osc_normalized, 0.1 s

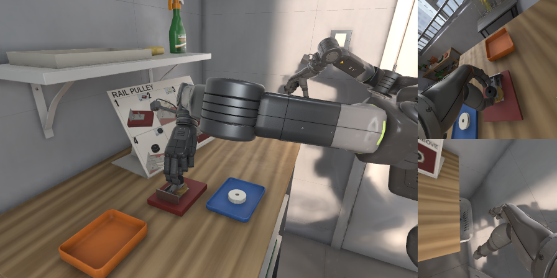R 567 -84 184, 0 0 -100, 100 0 0, 96, tips 15 -12 123, 21 106 124, 4 106 125, -13 107 122, -28 104 102. L 435 522 71, 0 0 -100, 73 -68 0, 31, tips 13 -24 124, 23 -71 125, 5 -70 125, -10 -43 56, -22 -42 51. Base. Camera -93 742 419, 79 -48 -39, -52 -86 0

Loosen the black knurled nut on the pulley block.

[-0.002, 0.000, 0.001, 0.000, 0.000, 0.000, -1.00, 0.000, 0.000, 0.000, 0.000, 0.000, 0.000, 0.000, 0.000, 0.000, 0.000, 0.000, 0.000, 0.000, 0.000, 0.000, 0.000, 0.000, 0.000, -0.001, 0.002, -0.348, 0.12, 0.000, 0.000, 0.000, 0.000, 0.000, 0.000, 0.000, 0.000, 0.000, 0.000, 0.001, 0.011, 0.000, 0.001, 0.007, 0.000, 0.000, 0.000]
